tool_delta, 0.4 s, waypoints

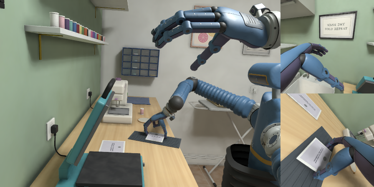R 128 487 1184, 2 100 9, -96 -1 29, 97, tips 15 -15 141, 24 97 142, 6 98 142, -9 36 57. L 79 -3 433, -72 53 44, 68 43 59, 116, tips 15 27 139, 23 -111 142, 6 -111 142, -11 -111 137. Camera 508, 1 20 98, 100 -6 0

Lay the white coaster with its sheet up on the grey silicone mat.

R499500489501500500507t500496500i500508500m500506500r500499502 L500500500500500500500
